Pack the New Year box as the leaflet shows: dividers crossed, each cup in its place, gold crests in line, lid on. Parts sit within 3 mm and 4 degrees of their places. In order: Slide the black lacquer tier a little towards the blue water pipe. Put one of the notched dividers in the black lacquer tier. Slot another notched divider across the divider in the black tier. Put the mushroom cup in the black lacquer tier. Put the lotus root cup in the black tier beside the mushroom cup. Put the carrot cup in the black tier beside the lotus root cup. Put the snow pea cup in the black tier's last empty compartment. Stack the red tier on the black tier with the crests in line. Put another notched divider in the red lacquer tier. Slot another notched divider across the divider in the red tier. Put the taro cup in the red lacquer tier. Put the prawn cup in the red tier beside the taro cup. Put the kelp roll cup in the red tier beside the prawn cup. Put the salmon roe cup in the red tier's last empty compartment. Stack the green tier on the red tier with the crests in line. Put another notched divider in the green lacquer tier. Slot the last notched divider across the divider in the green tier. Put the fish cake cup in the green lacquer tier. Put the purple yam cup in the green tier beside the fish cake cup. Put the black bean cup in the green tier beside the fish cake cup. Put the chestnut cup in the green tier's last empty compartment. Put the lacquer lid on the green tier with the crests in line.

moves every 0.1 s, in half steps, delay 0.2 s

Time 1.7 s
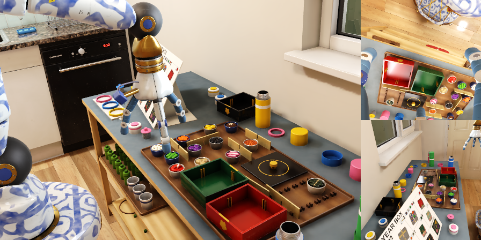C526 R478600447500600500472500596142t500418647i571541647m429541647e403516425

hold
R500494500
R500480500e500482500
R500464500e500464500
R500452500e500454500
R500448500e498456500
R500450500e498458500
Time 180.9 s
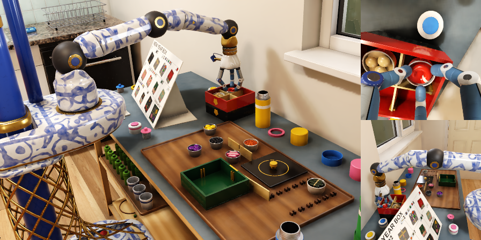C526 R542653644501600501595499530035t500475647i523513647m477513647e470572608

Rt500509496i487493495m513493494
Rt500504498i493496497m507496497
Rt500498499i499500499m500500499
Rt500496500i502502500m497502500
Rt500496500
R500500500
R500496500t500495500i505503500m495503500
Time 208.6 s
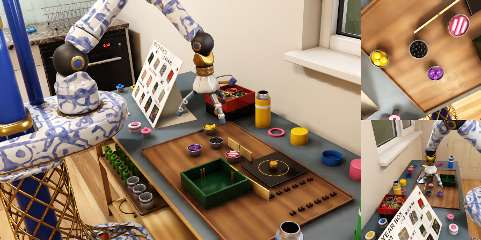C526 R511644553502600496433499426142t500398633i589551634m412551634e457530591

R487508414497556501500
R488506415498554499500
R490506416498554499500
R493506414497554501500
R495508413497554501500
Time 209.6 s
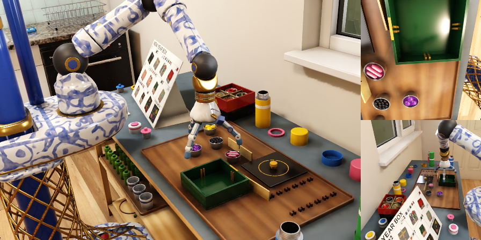C526 R507650508495600495402496517142t500398633i589551634m412551634e476545573

R504532431497542501500
R503528446497534501500
R501520462498524499500
R501510479
R500504494500504500500
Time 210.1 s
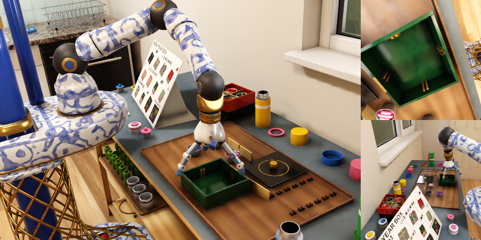C526 R508657491492600496414495551142t500398633i589551634m412551634e483557560

hold
hold
R497520501501500498500e506516502
R496542501501504498500e509526499
R497548501
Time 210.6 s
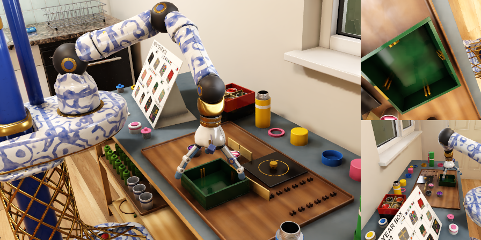C526 R508659491492600496415495552142t500398633i589551634m412551634e483558560

R498540499
R498530499
R500522500
R500510500498500499500
R500504500
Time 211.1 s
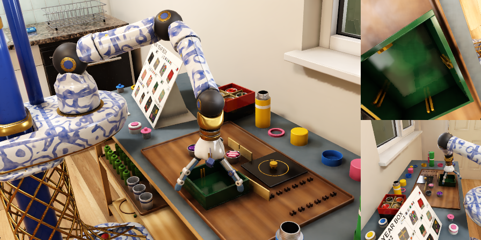C526 R507669491493600496416496554142t500398633i589551634m411551634e485564558

hold
hold
Rt500502502i499499500m502498501
Rt500508507i494496505m507496506
Rt500511509i490494508m510494509
Rt500501501i490495508m500500499
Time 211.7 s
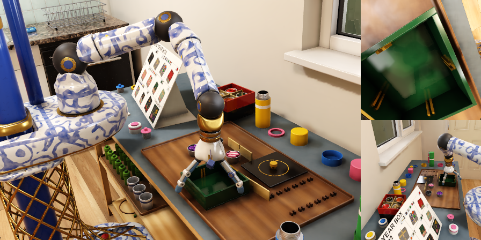C526 R507669491493600496416496554142t500400635i587550635m413550635e485564558

Rt500499498i489494508m496501497
Ri488493506m495502496
Ri488493504
Ri490494502
Ri491495501
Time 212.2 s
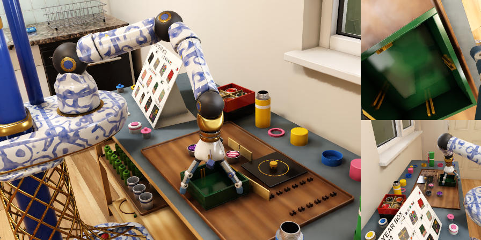C526 R507669491493600496416496554142t500401635i572541645m410552632e485564558

Ri490494500
Ri490494500
Ri490494500
Ri490494500
Rt500504503i494496501m505497504
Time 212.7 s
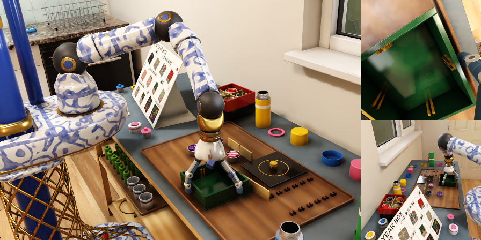C526 R507669491493600496416496554142t500401635i556532647m409553632e485564558

Rt500515508i479488500m519489512
Rt500526511i465480494m533481517
Rt500529510i461477490m536479515
hold
Rm530479512
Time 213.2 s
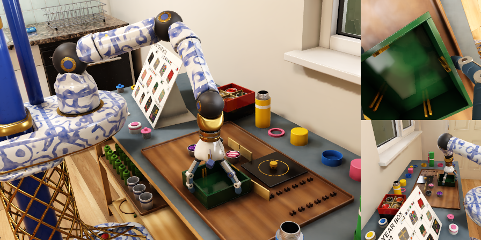C526 R507669491493600496416496554142t500408639i546527648m417550637e485564558

Ri463478489m528479512
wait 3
R501502503t501525508m526479512
R501500503
R501498503
Rt501525509i465477490m526479512
R500496500
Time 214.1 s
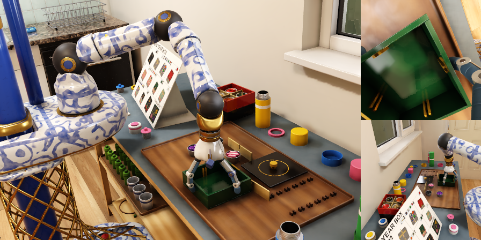C526 R507669491493600496416496554142t500408638i545527648m419550637e485564558

R500494500
R500494500
R500492500t501526509i467479490m525479512
R500484500t501526509
R500472500t501526509m524479512
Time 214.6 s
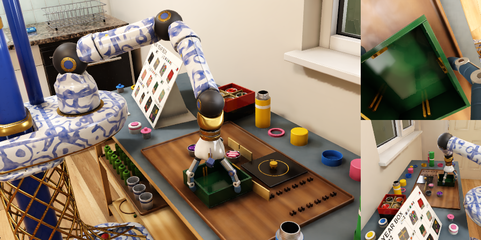C526 R507668491493600496416496554142t500407638i544526648m418549637e485563559

R500458500t501526509i467478490
R498452499t501526509
R498466499t501526509i468478490m524479512
R498486499t501526509
Rt501526509
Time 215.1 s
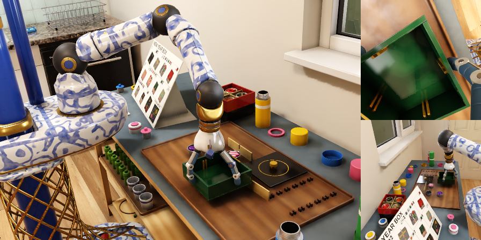C526 R507659491493600496416496554142t500407638i544526648m417549637e483558560

Rt501526509m524479512
R501496504500498500500t502526509m523479512
R505480521500486500500t502526509
R510462544500470500500t502526509
R515450569500452500500t501526509i469478491
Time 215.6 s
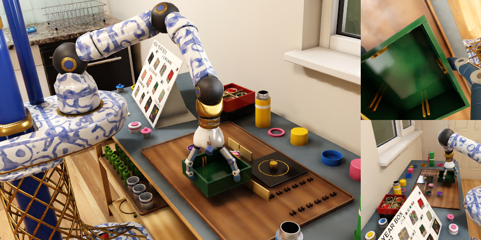C526 R507658492492600496415496552142t500407638i544526648m417549637e483556562

R518448590500440500500t501526509m523480512
R519454599500434500500t501526509e459450570
R520464603502430501500t501526509
R523474606502428501500t501526509i469477491m523480512
R522482608500428500500t501527509
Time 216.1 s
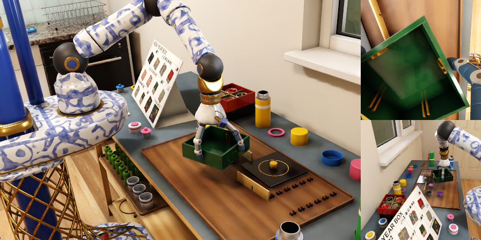C526 R512647513496600492400497506142t500407638i543526648m416549636e473543578

R522486610500426500500t501526509m522480512
R522488608502426501500t501526509i470477491
R522490608502426501500t501526509
R524492609500426500500t501527509
R522490610500426500500
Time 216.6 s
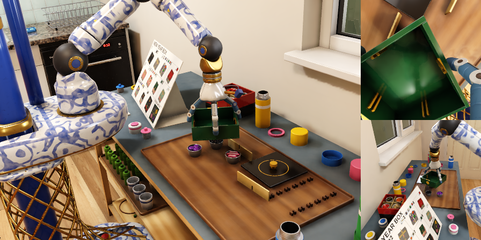C526 R518643541502600491419496442142t500407638i543525648m415548636e462535590

R524490609502426501500
R522490608502426501500
R523490606500428500500
R522490608500426500500t501526509i471477491m522481512e486500520
R522492608502426501500e492504516
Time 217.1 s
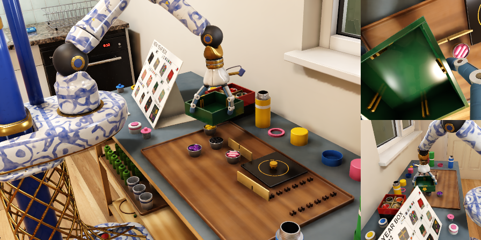C526 R524640573507600494481495402142t500407638i543525648m415548636e456532596

R522494608502426501500e498508512
R522494608502426501500e502512511
R522494608502426501500
R525496607502428501500
R523498606502428501500
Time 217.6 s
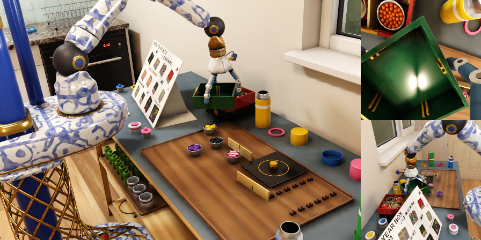C526 R531639601509600500548496412142t500407638i543525648m415548636e455535600

R521498601500432500500t501527509i472477491m521481511
R517498583501444498500
R514498560503458499500
R509498529502478501500
R503498510
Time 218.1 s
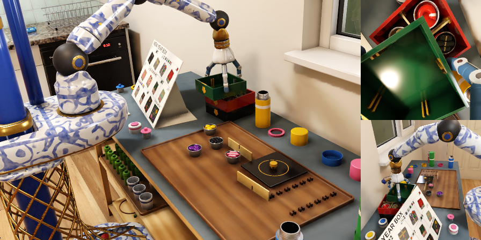C526 R535639624508600504585495448142t500407638i543525648m415548636e459542603

hold
hold
hold
hold
R513498516
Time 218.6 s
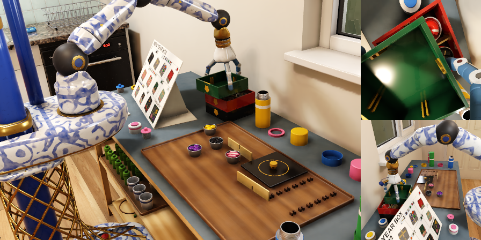C526 R536639626507600505588496453142t500407638i543525648m415548636e460543603

R527500531501500498500
R535502538i473478492m520482511
R532504535501500498500
R526510529
R518518521501500498500
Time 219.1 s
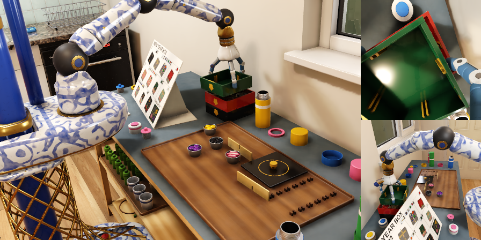C526 R542639633508600505588495453142t500408638i542525648m415548636e464551604

R510518512
R503514503501500498500
R500510500
R498508499
R496506501
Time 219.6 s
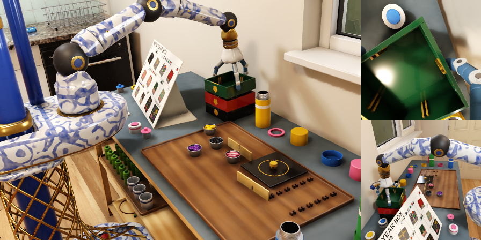C526 R545644636509599505588494453142t500408638i542524649m415548636e466557605

R496502501
R497500501499500502500t499527509i475478492
R500502500501500504500
R503504499501500504500
R503502497501500504500
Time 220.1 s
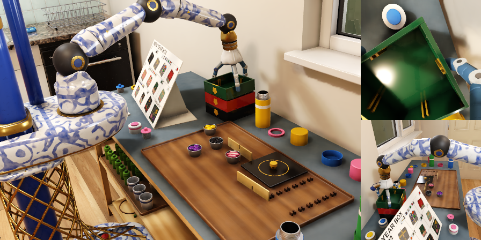C526 R544645636508600505588495453142t500408638i542524648m415548636e467558605

hold
R501500498
Rt499526509i475478493
Rt499527509
Rt499520508i480485495m515487509
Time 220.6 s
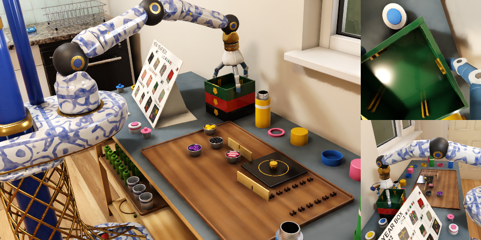C526 R545646636506600506588497453142t500407638i542525649m414549635e468560604

Rt500507503i493494499m505496504
Rt500499500i501500500m499500500
Rt500499500i501500500m499500500
Rt500499500i502501500m499500500
Rt500499500i502501500m498500499
Rt500499501i506504500m495502497
Ri515509499m492505494
Rt500498498i524514498
Rt500493494i529517492m497502497
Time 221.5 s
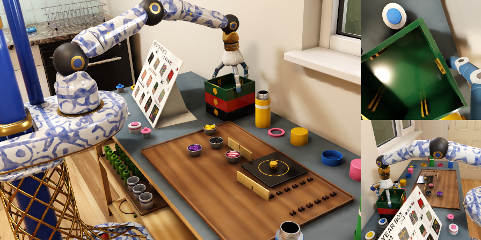C526 R545646636506600506588497453142t500403637i548528649m409552632e468560604

Rt500493493i527515487
Rt500498498i519511487
Rm499501499
Rt500502502i505503496
hold
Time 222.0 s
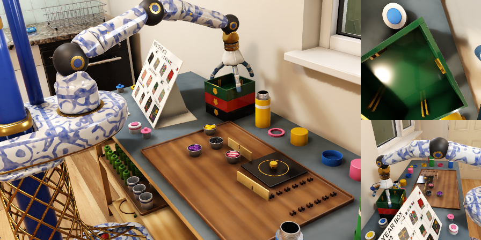C526 R545646636506600506588497453142t500397632i584549637m406554630e468560604

hold
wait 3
R500492500
R500482500
R500470500m501500500
R500460500m502499502
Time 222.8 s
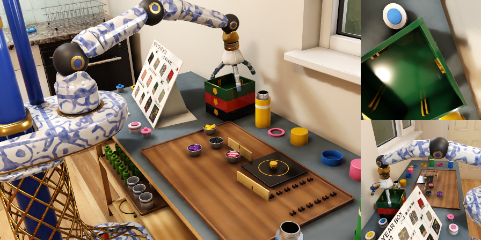C526 R545644636506600506588497453142t500399633i588551634m404555629e468559604

R498452499m503498502
R498454499m503498502
R500470500m504497503
Rm504498502
hold
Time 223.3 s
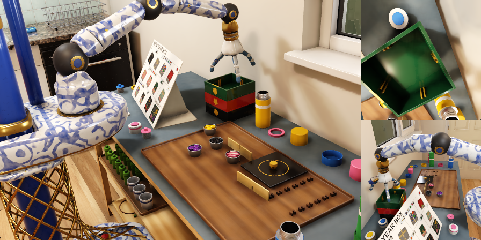C526 R545634636506600506588497453142t500399633i588551634m409552632e467555603

Rm502499501
hold
hold
R496496492500496500500t500505504i495497504m505497505
R495492483500494500500t500511508i490494508m510494509
R496490475500492500500t500512508m510494508
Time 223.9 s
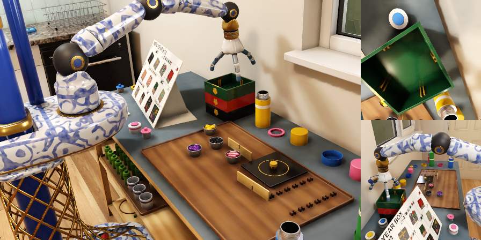C526 R545634635506600506589497454142t500400634i587550635m414550635e467554603

R496490469499490502500t500511507i489494508m512493508
R495492462499486502500t500509506i490494506m512493505
R494492457499486502500t500507505i490494505m511494504
R493494455497486501500t500507502i491495502m508495501
R493496455497484501500t500508501i491495501m509495501
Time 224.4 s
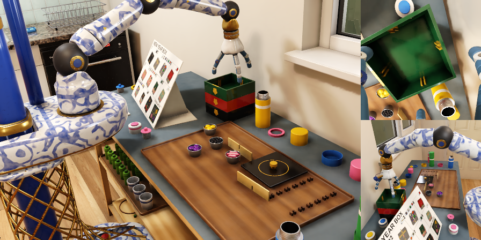C526 R543631626505600506593498464142t500417646i570540646m432539646e465547599

R493498455497484501500t500508500i489494500m511494500
R493500455499484502500t500506500i490494500m511494500
R493502455499484502500t500509500i490494500m510494500
R493502455497484501500t500509500i490494500m510494500
R495504456498486499500t500509500i490494500m510494500
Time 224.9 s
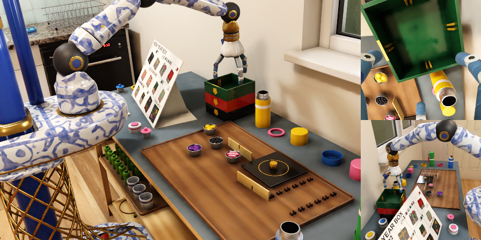C526 R541632614503600506598498479112t500431647i554531647m448530647e465541594

R493506455497484501500t500508500i490494500m510494500
R493506455497484501500t500508500i490494500m510494500e498488487
R493506455499486502500t500509500i490494500m510494500e500490487
R492508457499484502500t500509500i490494500m510494500
R493510455497484501500t500510500i489494500m510494500
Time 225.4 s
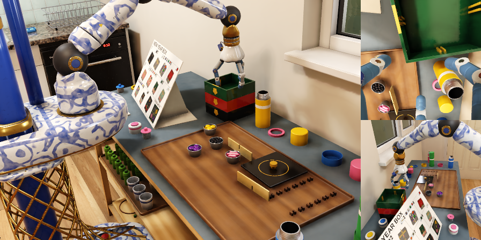C526 R540633603502600505600498491083t500443647i540523647m461522647e465537590

R494510457498486499500t500509500i489494500m510494500
R494512457498486499500t500511500i489494500m511494500
R494512457497484501500t500512500i489494500m511494500
R494514457497484501500t500513500i489494500m511494500
R494514457499486502500t500513500i490494500m506496500
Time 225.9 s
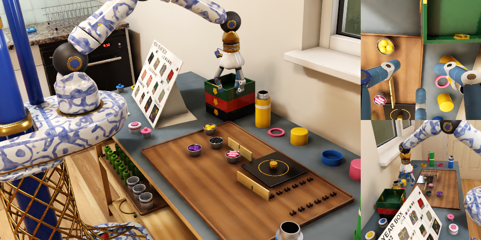C526 R538636591501600503600499507044t500462647i523513647m478513647e465535585

R492516457500486500500t500513500i495497500m505497500
R494518457498486499500t500513500i496498500m503498500
R494518459497486501500t500504498i495497498m505497498
R494520459497486501500t500511495i484491492m516491492
R494520459500486500500t500505500i500500499m501500500
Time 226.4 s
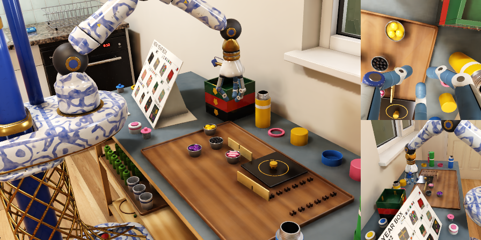C526 R536640581500600503598499518021t500478647i515509647m485509647e467535580

R494520459500486500500t500508498i494496497m506496497
R493520461498486499500t500496502i507504503m493504503
R495522462498486499500t500498502
R493522461497486501500t500498502i506504503m494504503
R494522459497486501500
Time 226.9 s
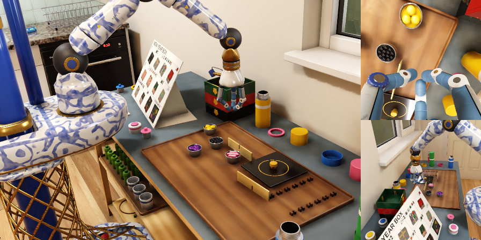C526 R535646571500600502595499531014t500482646i512507645m488507645e469535574

R495520462498486499500
R495520462500488500500
R494520464500488500500
R495518468498488499500
R496514475498490499500
